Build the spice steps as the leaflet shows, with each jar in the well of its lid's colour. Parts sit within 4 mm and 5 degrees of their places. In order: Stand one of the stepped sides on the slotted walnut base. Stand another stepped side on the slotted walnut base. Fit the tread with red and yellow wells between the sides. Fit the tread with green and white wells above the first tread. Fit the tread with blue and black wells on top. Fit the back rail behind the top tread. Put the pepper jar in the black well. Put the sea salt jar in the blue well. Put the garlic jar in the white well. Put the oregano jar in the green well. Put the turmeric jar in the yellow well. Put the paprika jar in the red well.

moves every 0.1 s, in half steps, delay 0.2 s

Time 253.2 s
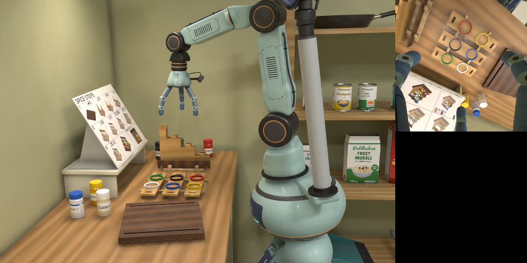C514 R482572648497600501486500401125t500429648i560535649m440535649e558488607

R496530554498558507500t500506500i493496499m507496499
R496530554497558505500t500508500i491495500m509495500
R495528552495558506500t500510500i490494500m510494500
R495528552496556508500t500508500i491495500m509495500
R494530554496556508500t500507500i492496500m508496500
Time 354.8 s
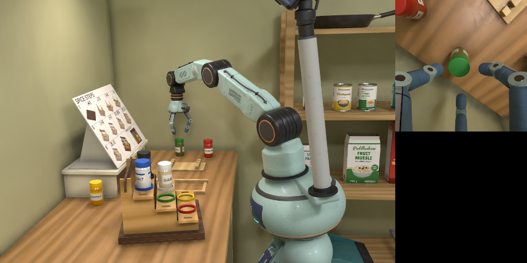C514 R475616751500600500400500492061t500461646i533519646m467519647e520540678

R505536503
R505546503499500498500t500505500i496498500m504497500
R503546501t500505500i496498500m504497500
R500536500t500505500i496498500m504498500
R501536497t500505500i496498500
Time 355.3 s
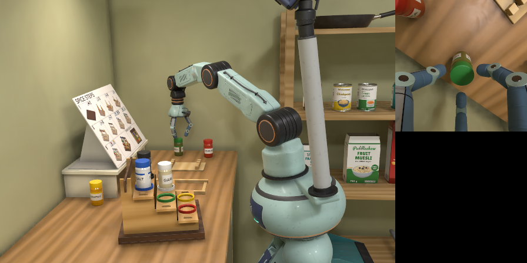C514 R476622752500600500400500492052t500466646i530517646m470517647e519543679

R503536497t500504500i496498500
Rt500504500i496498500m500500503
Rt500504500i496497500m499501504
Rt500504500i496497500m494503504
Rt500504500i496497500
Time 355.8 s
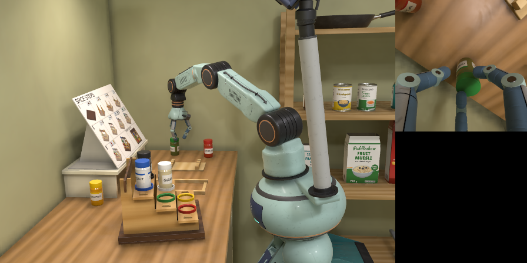C514 R475624753498600503400498492040t500474646i524514646m475515642e519542678

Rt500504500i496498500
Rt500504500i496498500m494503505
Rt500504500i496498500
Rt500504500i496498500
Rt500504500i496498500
